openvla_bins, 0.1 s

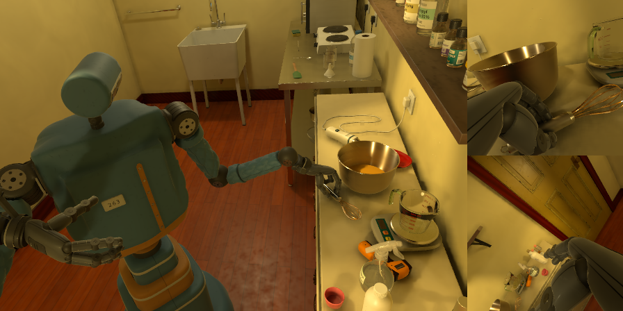R -263 136 670, 77 -28 57, 58 67 -46, 96, tips 17 -13 122, 29 106 124, 6 107 125, -18 107 121. L 370 138 1244, 38 90 21, -91 41 -10, 16, tips 17 -30 123, 25 -62 124, 6 -61 124, -13 -41 65. Camera 885, -13 -81 -57

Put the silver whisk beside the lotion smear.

128 128 128 128 128 128 255 128 128 128 128 128 128 128 128 128 128 128 128 128 127 127 128 128 128 0 128 132 129 128 127 129 128 127 129 128 128 127
